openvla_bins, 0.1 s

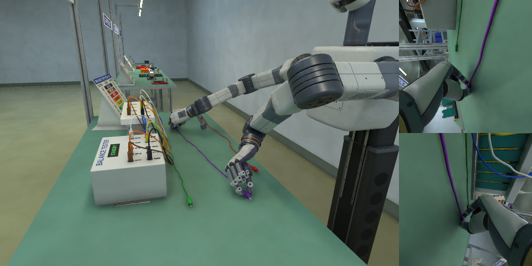R -133 -34 1355, -31 38 87, -91 13 -38, 1, tips 15 35 125, 16 60 126, 7 43 74, -10 40 66, -22 40 60. L 136 173 751, 25 88 -41, 94 -11 32, 1, tips 15 -35 125, 16 -59 126, 7 -44 74, -10 -40 66, -21 -39 60. Camera 421, 0 -95 -33

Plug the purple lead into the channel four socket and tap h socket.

128 125 127 128 128 128 0 129 132 127 129 123 127 128 128 126 128 128 126 129 128 127 128 126 127 128 128 128 1 129 123 126 129 133 126 128 128 127 128 128 126 128 128 127
